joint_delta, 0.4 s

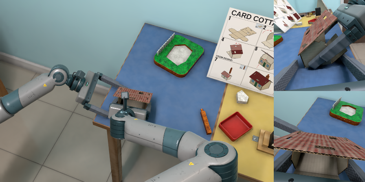R joints 87 43 -116 121 16 -62 -82, 675 -172 20, 76 14 -63, 18 -98 0, 111. L joints 38 12 -40 88 -104 58 -45, 652 -122 17, 16 -90 -42, -98 -18 0, 128. Torso joints 626. Base. Camera 42 -423 1094, 53 20 -82, 39 -92 3

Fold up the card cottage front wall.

R496499500500494498502496 L501499500498499498503501 B500500500
